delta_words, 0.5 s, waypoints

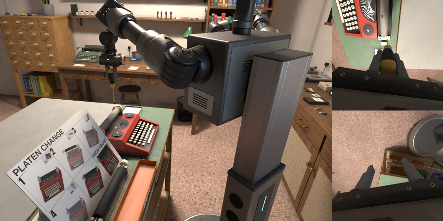R 281 428 1375, 0 100 0, 29 0 -96, 70. L -283 381 1172, 0 100 0, -94 0 35, 29. Base. Camera 1472, 1 44 90, 100 -2 0

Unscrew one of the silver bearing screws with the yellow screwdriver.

R right 0 L down 17 away 1 ccw 1 close 29 B500500500
